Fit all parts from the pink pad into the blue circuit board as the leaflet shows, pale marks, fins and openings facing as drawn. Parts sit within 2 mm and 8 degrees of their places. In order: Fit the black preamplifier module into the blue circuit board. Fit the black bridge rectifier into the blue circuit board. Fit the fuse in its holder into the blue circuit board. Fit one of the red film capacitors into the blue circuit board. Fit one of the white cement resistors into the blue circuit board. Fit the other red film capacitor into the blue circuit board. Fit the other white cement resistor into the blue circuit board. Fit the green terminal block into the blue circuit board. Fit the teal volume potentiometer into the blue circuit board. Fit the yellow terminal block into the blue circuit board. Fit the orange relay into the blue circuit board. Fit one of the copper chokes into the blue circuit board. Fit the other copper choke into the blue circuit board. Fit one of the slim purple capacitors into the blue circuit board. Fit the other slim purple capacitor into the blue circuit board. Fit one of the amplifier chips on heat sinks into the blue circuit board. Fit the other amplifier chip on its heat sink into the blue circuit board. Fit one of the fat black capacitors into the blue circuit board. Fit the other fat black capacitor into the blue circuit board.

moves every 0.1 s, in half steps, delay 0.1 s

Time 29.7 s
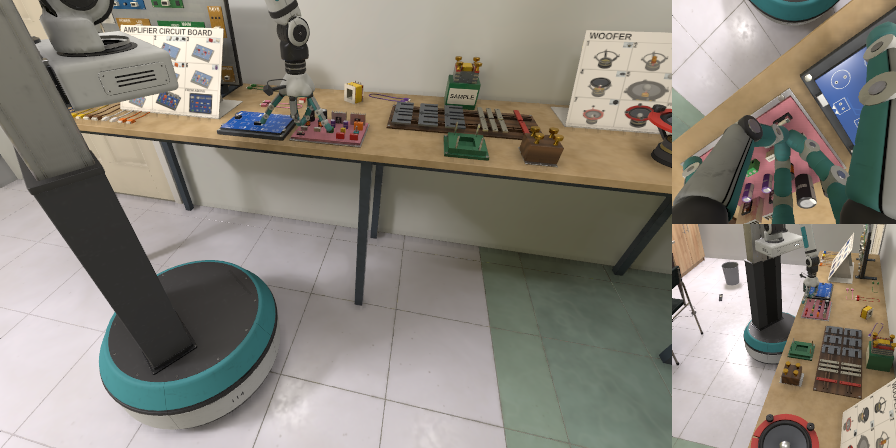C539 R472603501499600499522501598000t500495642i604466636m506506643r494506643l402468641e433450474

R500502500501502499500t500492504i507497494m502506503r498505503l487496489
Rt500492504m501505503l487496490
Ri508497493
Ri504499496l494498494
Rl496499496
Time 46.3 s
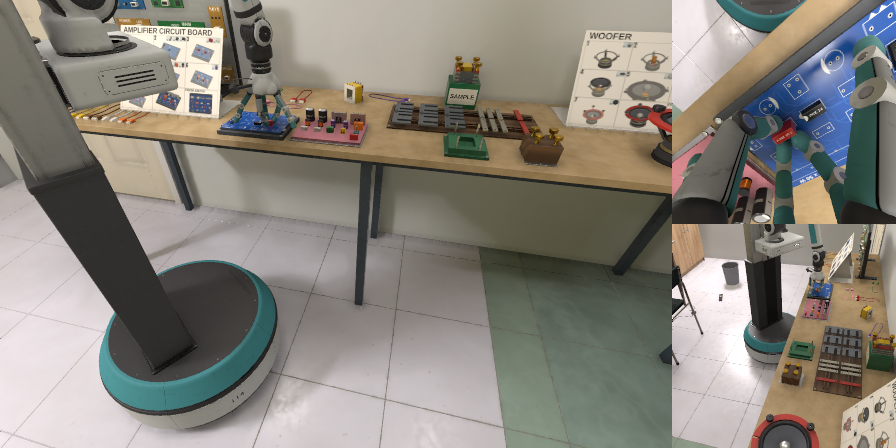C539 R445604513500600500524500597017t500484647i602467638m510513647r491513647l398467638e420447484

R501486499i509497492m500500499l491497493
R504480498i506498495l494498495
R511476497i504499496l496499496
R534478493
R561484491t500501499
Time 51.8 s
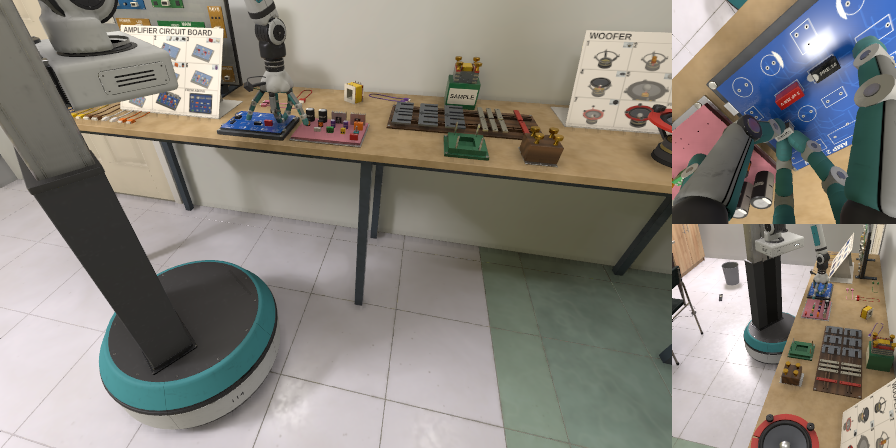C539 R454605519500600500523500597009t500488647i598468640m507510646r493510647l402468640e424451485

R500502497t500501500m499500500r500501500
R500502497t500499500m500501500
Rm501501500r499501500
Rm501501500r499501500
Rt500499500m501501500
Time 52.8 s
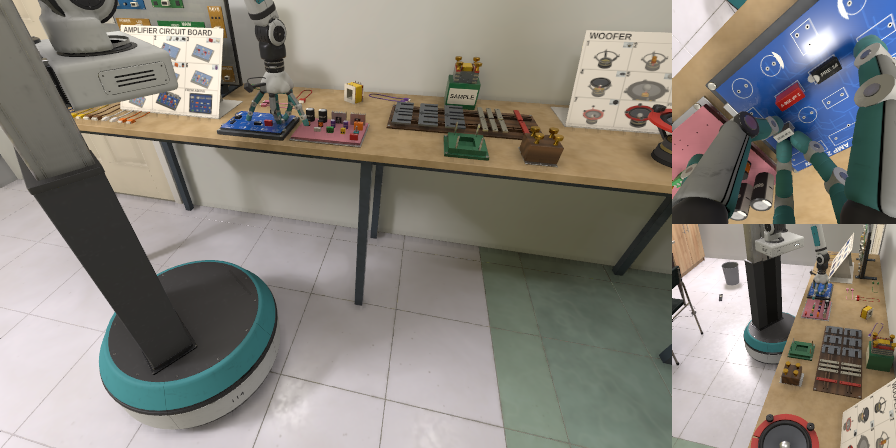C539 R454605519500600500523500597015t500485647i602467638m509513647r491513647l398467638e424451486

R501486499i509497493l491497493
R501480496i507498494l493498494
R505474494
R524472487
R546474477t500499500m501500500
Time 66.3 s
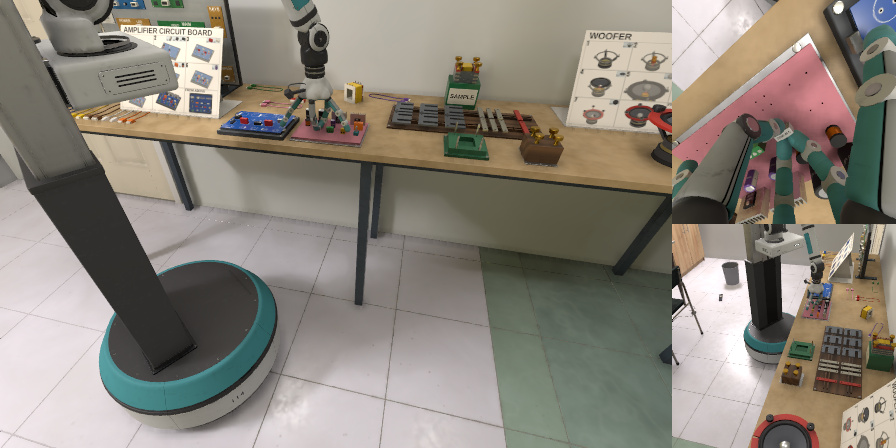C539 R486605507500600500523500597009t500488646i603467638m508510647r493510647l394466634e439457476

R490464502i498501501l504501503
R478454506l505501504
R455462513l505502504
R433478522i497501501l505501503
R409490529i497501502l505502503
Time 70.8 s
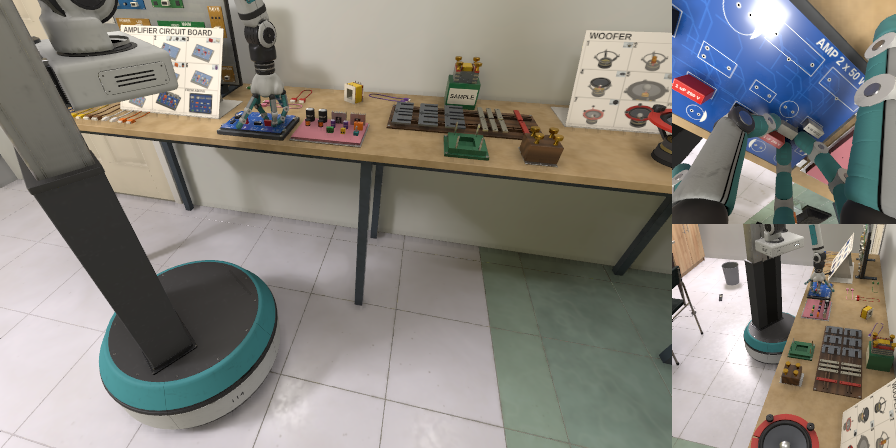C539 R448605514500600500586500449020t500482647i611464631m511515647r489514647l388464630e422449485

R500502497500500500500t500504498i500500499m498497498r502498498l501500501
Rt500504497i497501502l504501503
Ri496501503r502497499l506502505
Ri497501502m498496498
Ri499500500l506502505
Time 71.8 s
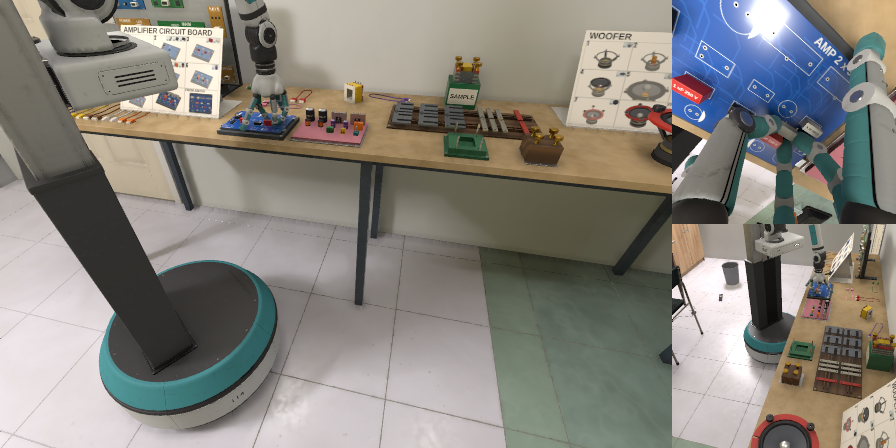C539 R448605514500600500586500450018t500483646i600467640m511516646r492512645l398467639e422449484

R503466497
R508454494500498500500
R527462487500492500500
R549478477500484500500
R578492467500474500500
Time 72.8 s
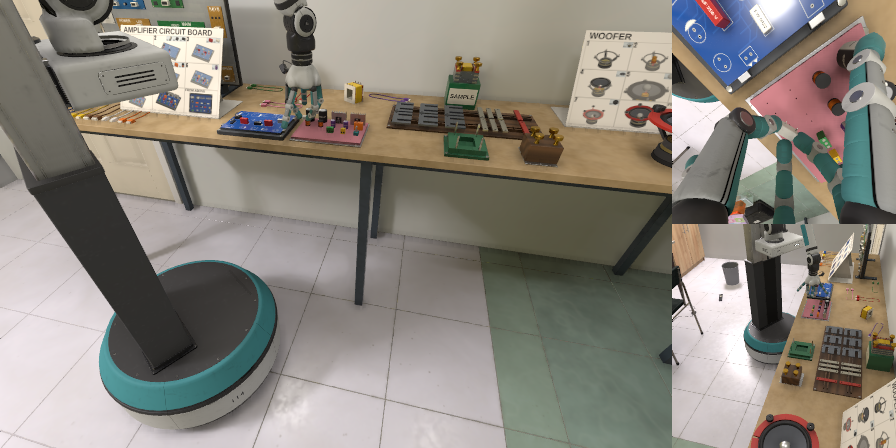C539 R483597500499600500599501486018t500483646i600467640m511516646r492512645l399467639e435450470

R616498450500462497500
R615498451499464499500
R605506453500466500500t500503499i504499497m499495499l499500499
R591518459500470500500
R564532470500478497500
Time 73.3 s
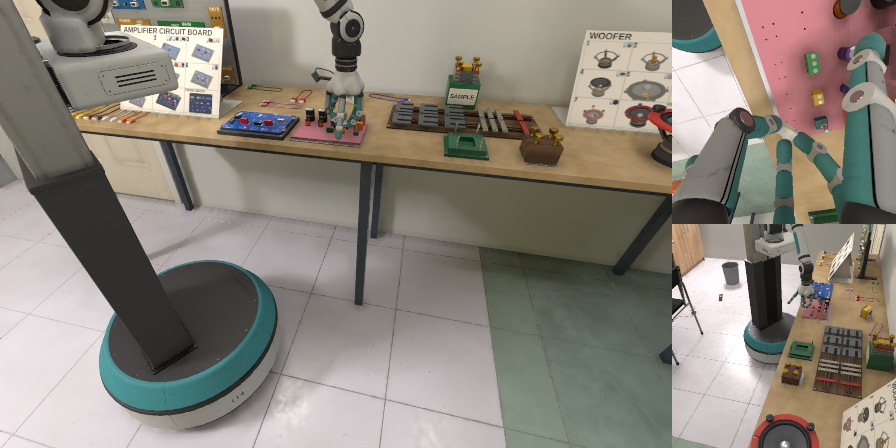C539 R512599487499600500598501519018t500483646i601467639m511515647r492512645l398467639e448461463

R539542482500486497500m498495498l502500501
R518536492
R506524497
R499510499l503501502
R497504500
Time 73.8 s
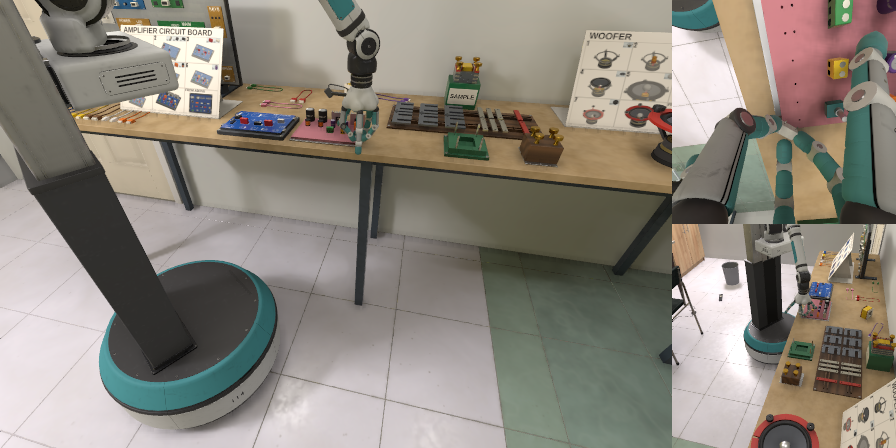C539 R518607485500600500597500525018t500483646i601467639m511515647r492512645l401468640e453469462

R497504500
R497506500
R500504500
Rt500502499i502499498m498496498
Rt500501500i501500499m500499500
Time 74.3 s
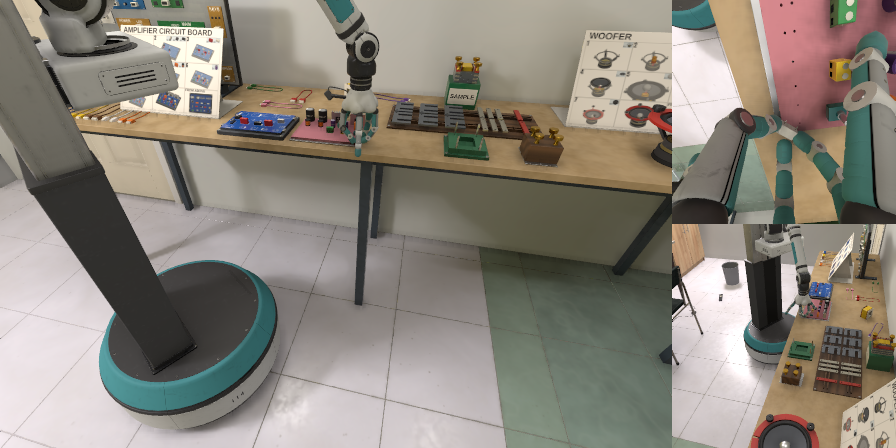C539 R518608485500600500597500525018t500482646i601467639m511515647r492512645l402468641e454470462

Rt500500499i501500500m500501500
R499500499500498500500t500500499m501501500r499501500
Rt500499499m501502500
R499498499500500500500t500499500r499502500
Rt500499500m502503501r499502500
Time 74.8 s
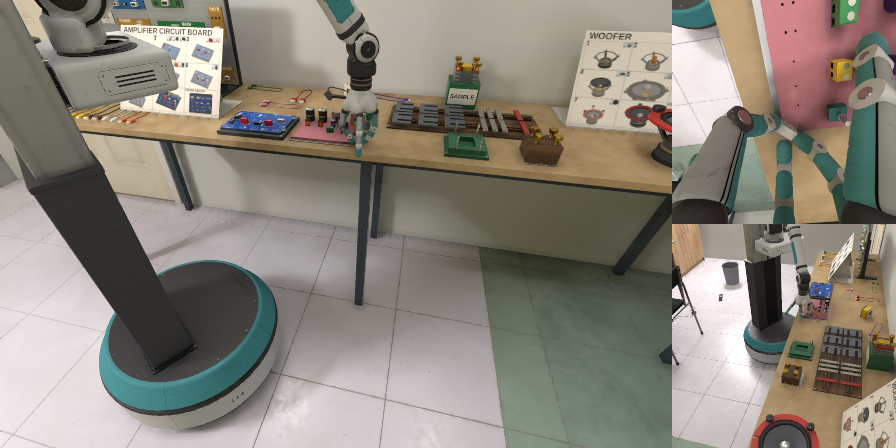C539 R518608485500600500597500525021t500480646i601467639m512516646r491513645l402468641e454470462

R499494499t500499500m502503501
R499488499r499501500
R499484499i503499498m501501500r499502501l496499497
R499482499i507497495m499500500r498502501l491497493
R499486499i508497493r498502501l488496491
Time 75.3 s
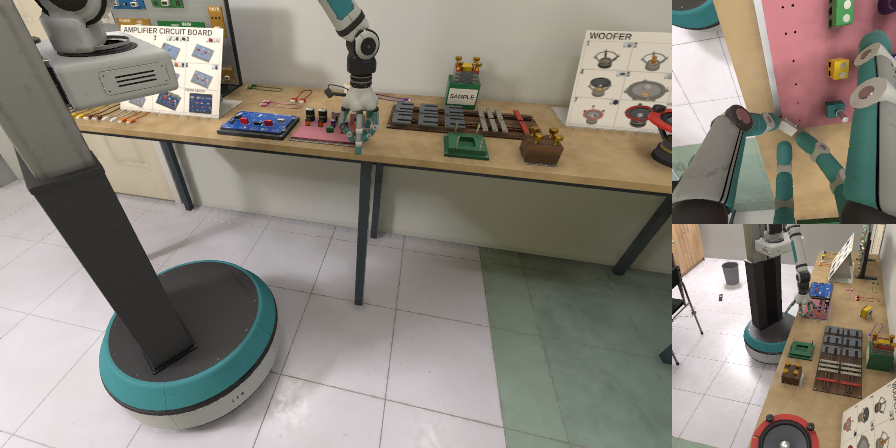C539 R518606485500600500597500525025t500479646i605466636m513518647r490515645l399467639e453468462

Rr498502501l490497492
Ri506498494m500499500l493498494
Ri507498494
hold
hold
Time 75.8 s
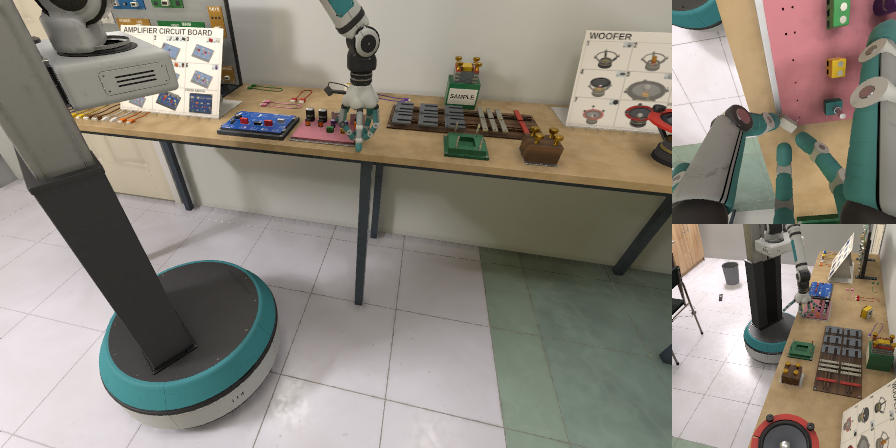C539 R518605485500600500597500525026t500479646i610464632m513517647r488517646l388464630e453467462

Ri503499497l499500499
R497498500
hold
R499498501
hold
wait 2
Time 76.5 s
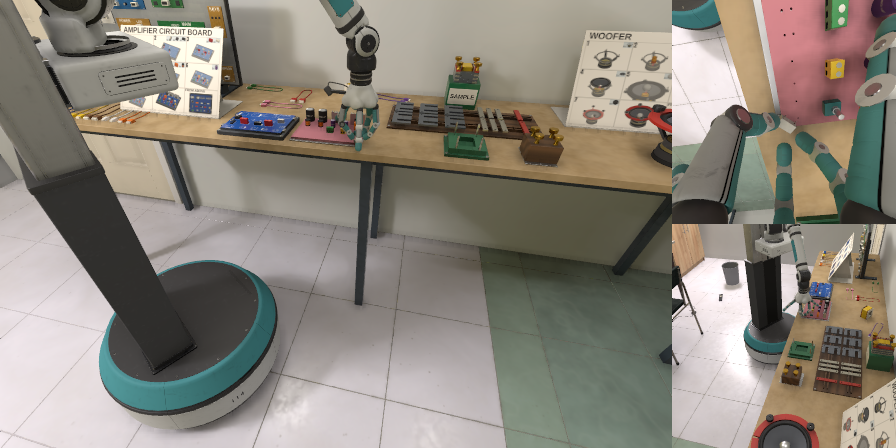C539 R518605485500600500597500525026t500479646i612464630m513517647r488517646l387464629e453467462

R501506493509500505500
R503512489519500512500
R503516489519500512500
R503514494514500508500t500501501m498498500r500499501
R500510500t500504501m496495500r502497501
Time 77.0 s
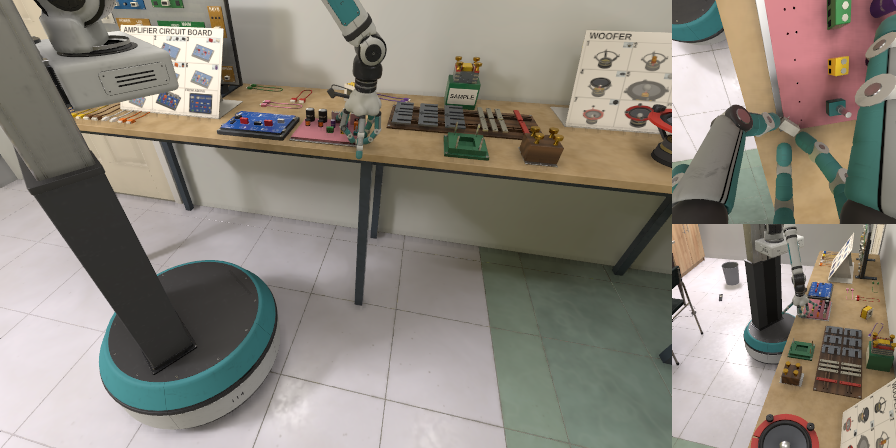C539 R519608484492599512597505526026t500479646i612464630m513517647r488517646l387464629e456472458

R499504499504500501500r503496500
R497500500t500503499i501500499m498497499r502498499l500500501
Rt500504497i499500501m498496497r502497498l502500502
Rt500504497i496501503l505501504
Rt500506498i496501504m497494497r502497499l506502505
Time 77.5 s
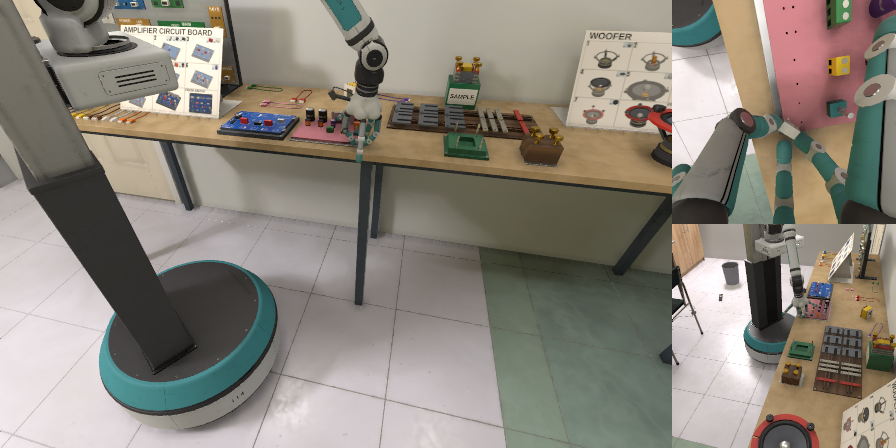C539 R519609484491599514597505526018t500482646i609465633m510515647r491512645l390464632e457472457

Ri496501504l506502505
Ri494502504l506502504
Rt500504498i496501503m497493497l506502504
R499496499i498501501l505502504
R500492497
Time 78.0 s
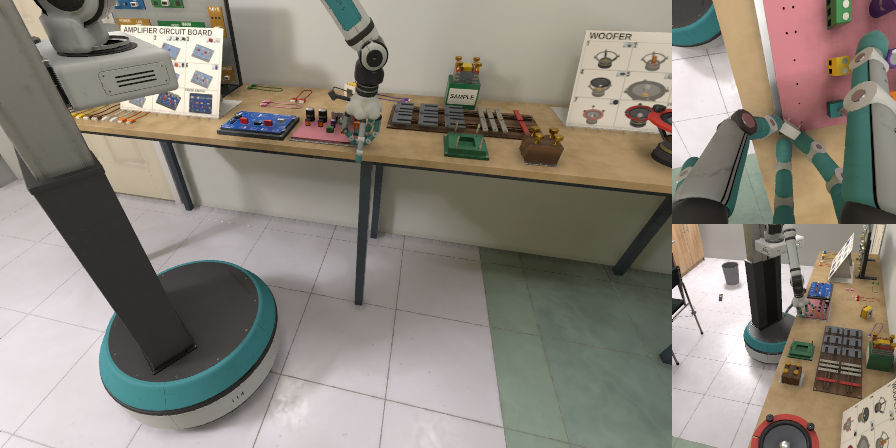C539 R519609484491599514597505526016t500483647i600467640m510515647r492510645l398467637e457472457

R509494484l503501502
R518498475l504501503
R514504480
R504506493
R499504499
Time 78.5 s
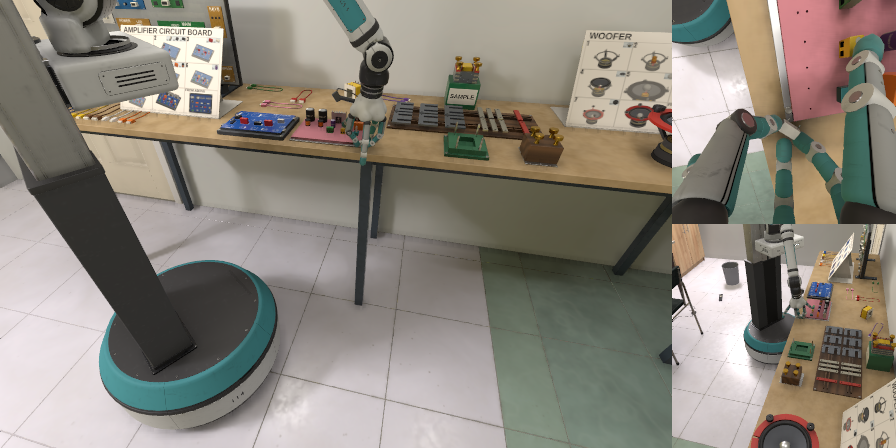C539 R521609480491599514597505526016t500483647i600468640m510515647r492510645l402468641e458474455

hold
R497498503
R495498506
R495496506
hold
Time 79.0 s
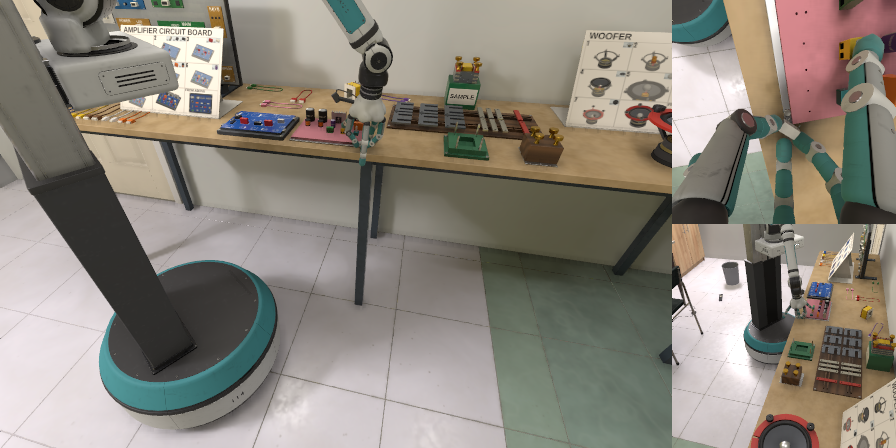C539 R521610481491599514597505526016t500483647i600468640m510515647r492510645l402468641e458474456

R497494503
hold
R496496502
R496496502
R496496504m500492497
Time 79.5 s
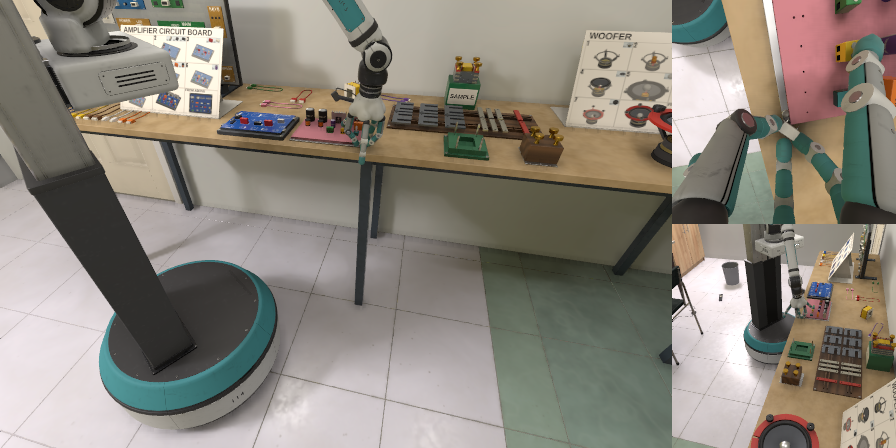C539 R521609482491599514597505526016t500483647i600468640m509516647r492510645l402468641e458473456

R494496503
R496496502
R496498502
R497498503
R497498503
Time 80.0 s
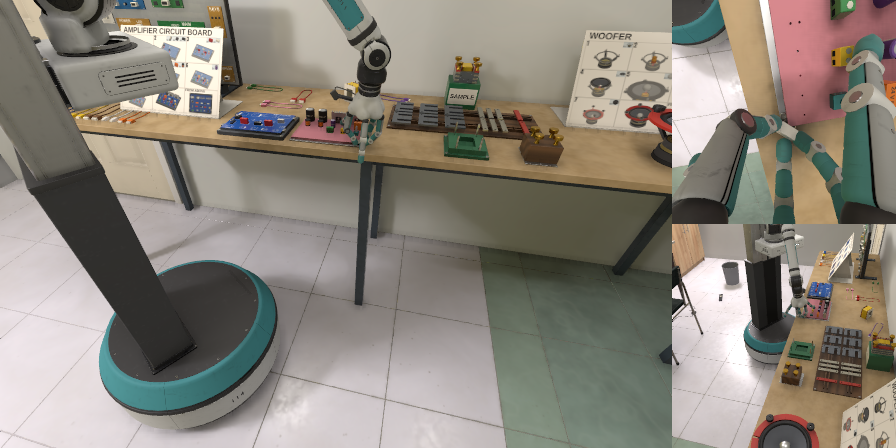C539 R520608483491599514597505526016t500483647i600468640m511514647r492510645l402468641e457473456

R496498502
R496500502
R496500502
R497500503m496494497
R497500503
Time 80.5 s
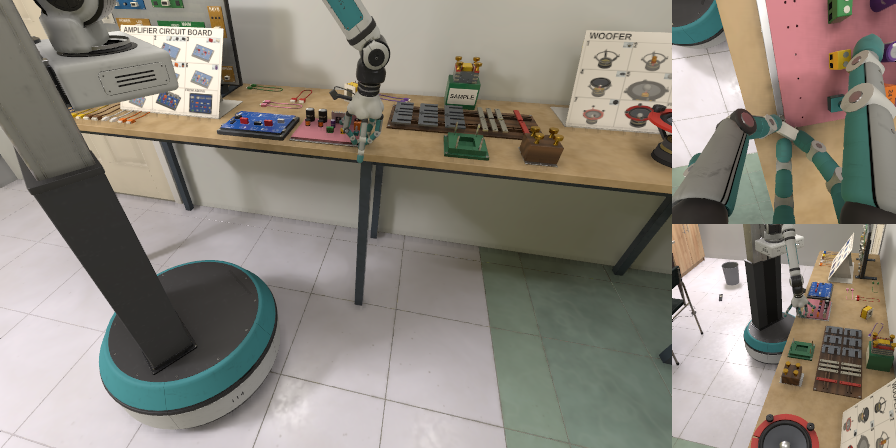C539 R520608483491599514597505526017t500482647i600468640m511514647r492510645l402468641e457472457

R497500503
R496500502
Rt500504499i504499497m498495498
Rt500501500i501499499m500498500
Rt500499500i501500500m501500500
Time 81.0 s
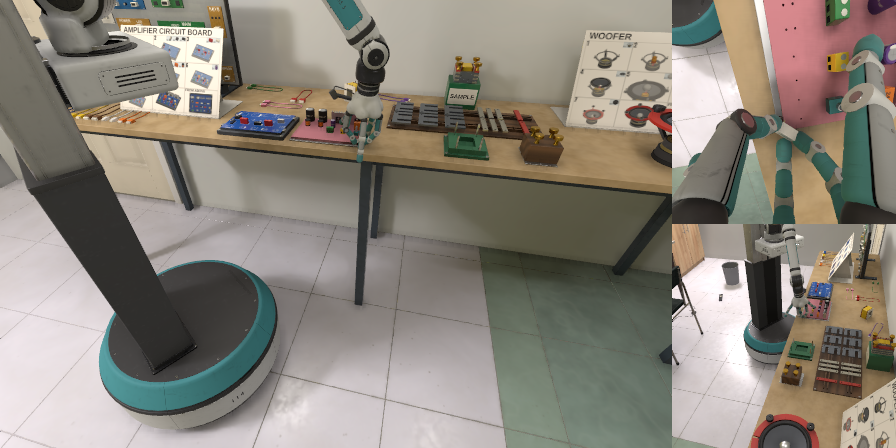C539 R519608484491599514597505526017t500482647i599468641m510515648r492510645l402468641e457472457

Rm501500500r499501500
Rt500499499i501500499m501501499
Rt500499499r499502500
Rt500497499i499500501m502503499r498503500
Rt500497500i498501502
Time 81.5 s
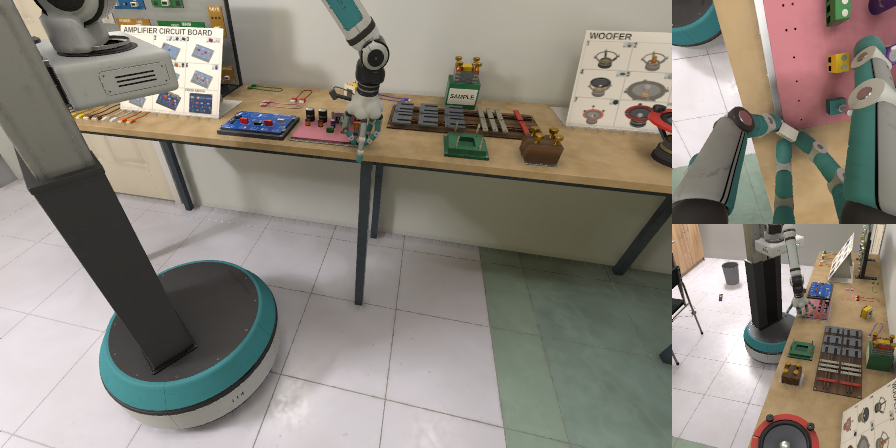C539 R519609484491599514597505526021t500480646i599468640m512517647r491512645l402468641e457473457

Ri502499499m501502500r498503500l497499498
Rt500500501i508497494m501500500r498503501l491497494
Ri510497492m500499500r498503501l489496491
R499492499t500501500i506498495l490497492
R499486499499500499500i504499497r499502501
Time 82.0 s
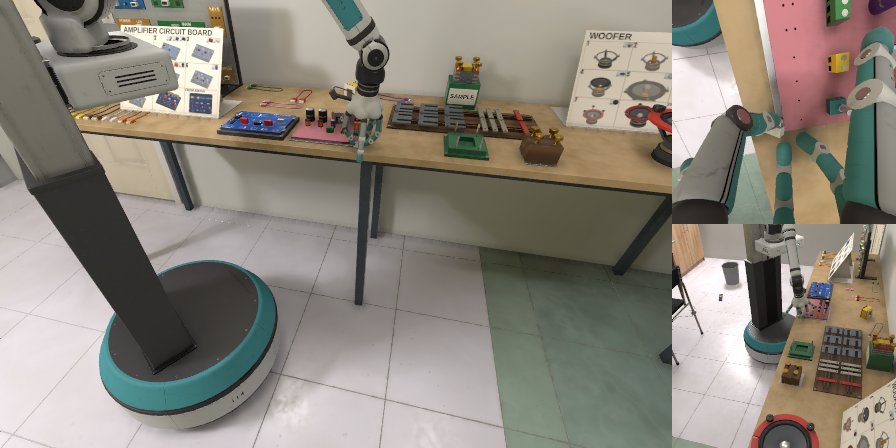C539 R519608484491599514597505526026t500479647i605466637m513518647r488516646l393465635e457472457

R499476501491500495500i504498496r499501501l493498494
R497470503486500492500i505498496
R497476503483500489500
R497488500484500488500i504499497
R497496500490500493500i504499497
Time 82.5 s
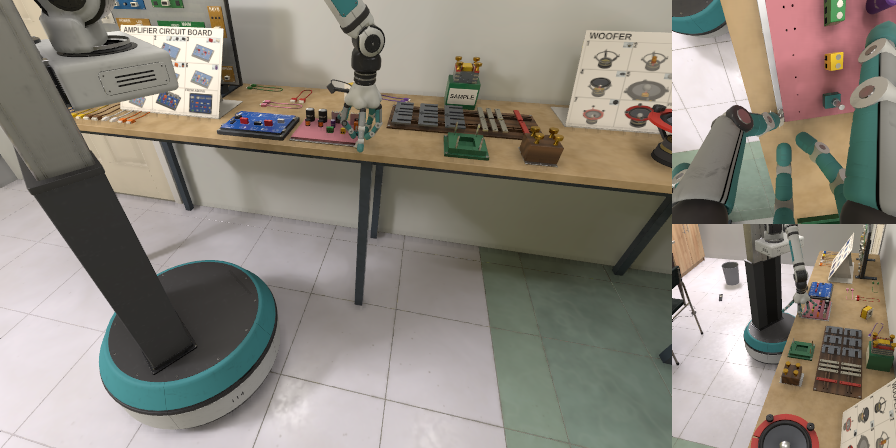C539 R519603484499600502597500525027t500479647i608465634m513517647r488517647l388464630e453467461

Ri504499496
Ri504499496
hold
Rt500502500m499499500r501499500
R499498499501502499500t500505500m497496500r503496500
R497498497504506498500
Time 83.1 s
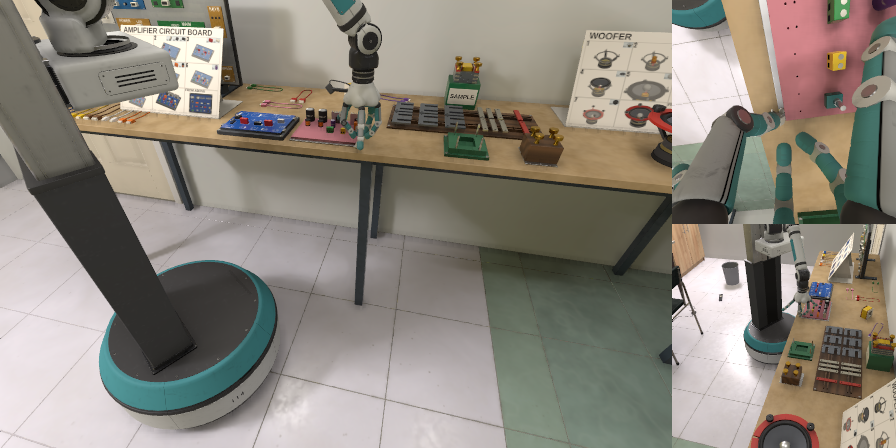C539 R519603484500600501597500525024t500481647i610465632m512516647r488516647l387463629e453467461

R496498493508512500500t500504498i503499497m498497498r502497498l500500499
R494500492513518498500t500511494i501500499m494492495r506491495l502501502
R495502490517524497500t500502499i503499497m499499499r501499499l500500499
R493502490521528498500t500505498i501499499m496495498r503495498l500500499
R493502490521528498500t500507496i499500501m495493496r505494496l502501502
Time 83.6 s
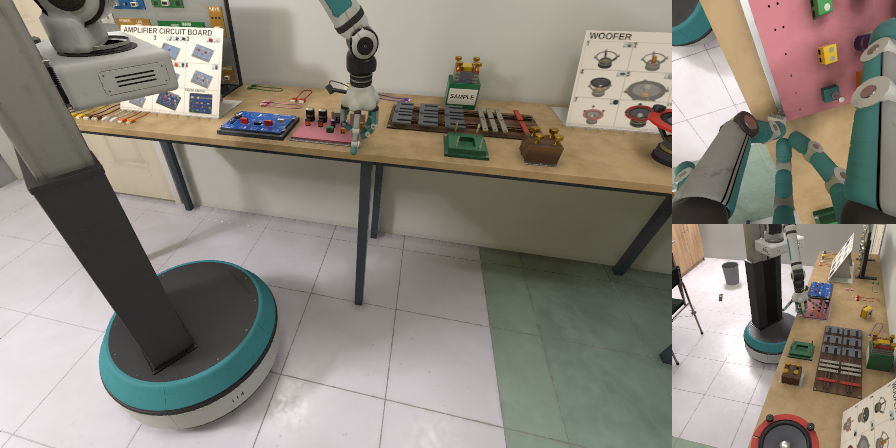C539 R518604482503599515600496504007t500489644i609465633m507510644r493509644l392465633e453464456

R493502490518528498500t500509494i495501504r506493495l505501504
R493500490518528498500t500493504i504499496m503504503r497505503l497499498
R493500490521528498500i504499496
R493502490521528498500i506498494l493498494
R491504489520528497500i503499497
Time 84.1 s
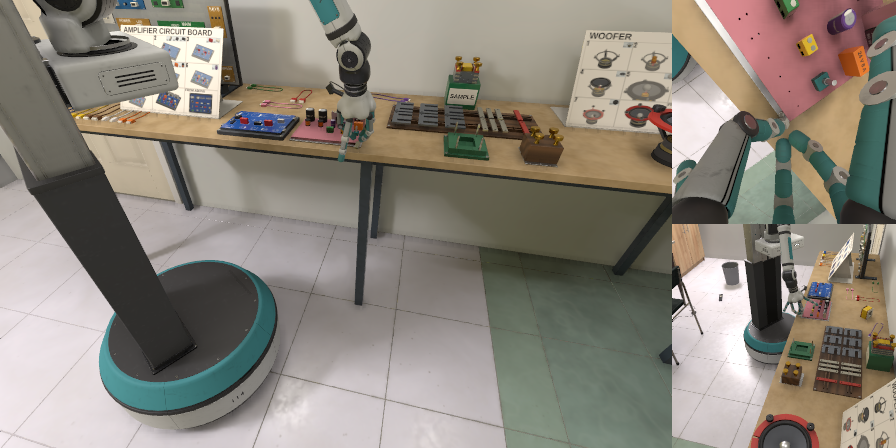C539 R517605480511594531597496477015t500485646i612464630m510512646r491512646l389464631e452462451

R493502490520528497500
R493500490520526497500
R494500492518524498500m500501500
R494502492516522498500
R496500496511516500500
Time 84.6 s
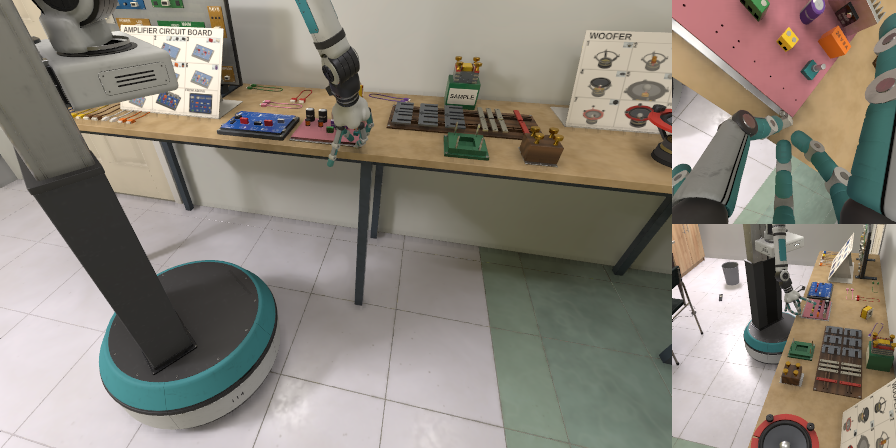C539 R516605479521589541590499457016t500484647i613463629m510513646r490513646l387463629e453461446

R497500497507510498500
hold
R497498497
hold
hold
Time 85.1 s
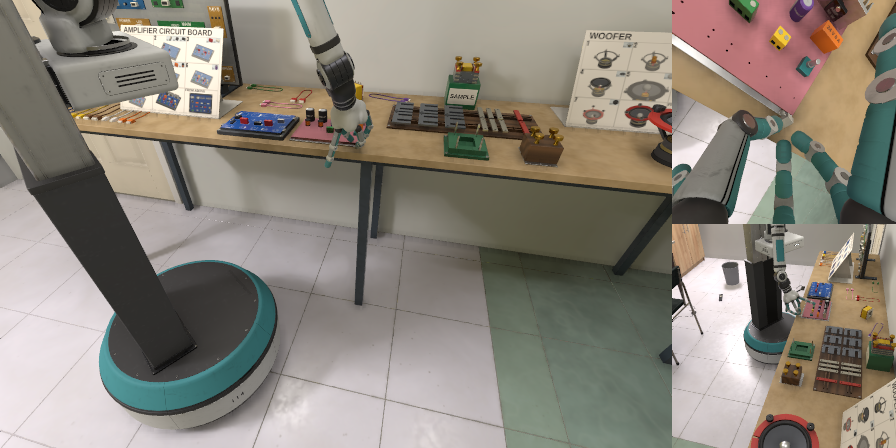C539 R516605478523587543588500453016t500484647i613463629m510513646r490513646l387463629e453461445

R500508506
R503518511
R505520513
R503514508t500502500m499499500r501499500
R502508504t500505500m497497500r503497500
